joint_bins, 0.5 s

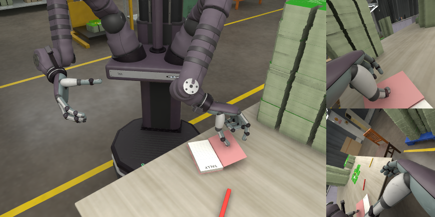R joints 2 26 -15 130 -73 -50 121, 596 -125 192, 13 98 -14, 89 -17 -43, 114, tips 15 -24 137, 21 109 141, 4 109 141, -13 110 136, -28 111 118. L joints 0 45 0 96 94 -80 -18, 583 350 56, 26 39 -89, 24 -91 -33, 23, tips 15 -14 140, 15 -69 141, 6 -35 80, -9 -32 70, -22 -32 63. Torso joints 466. Camera 1272 195 640, -82 -11 -57, -13 99 0

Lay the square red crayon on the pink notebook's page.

128 128 128 128 128 128 128 255 128 128 128 128 128 128 128 128 128 128 128 128 128 128 128 129 129 127 128 127 129 130 52 128 128 128 128 128 128 128 128 128 128 128 128 128 128 128 128
